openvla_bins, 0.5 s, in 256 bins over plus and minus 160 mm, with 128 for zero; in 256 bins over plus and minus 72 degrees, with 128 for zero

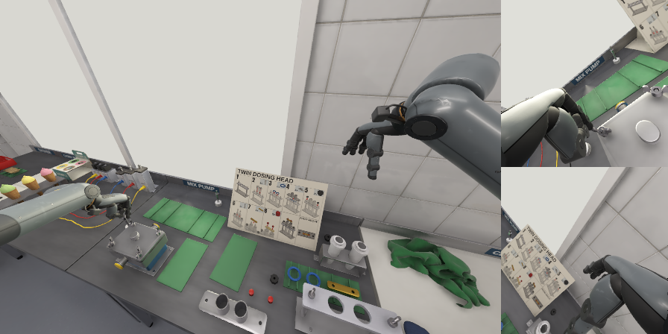R 292 -16 446, 0 84 55, 4 -55 83, 96, tips 17 -13 122, 29 106 123, 6 107 125, -18 107 121. L -515 201 691, -1 84 55, -31 52 -80, 0, tips 24 -44 81, 24 -48 124, 6 -44 75, -13 -40 67. Base. Camera 715, 0 -84 -55

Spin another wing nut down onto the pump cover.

128 128 128 128 128 128 255 128 128 128 128 128 128 128 128 128 128 128 128 197 135 113 128 128 128 0 128 128 128 128 129 128 128 128 128 128 128 128 128 128 128
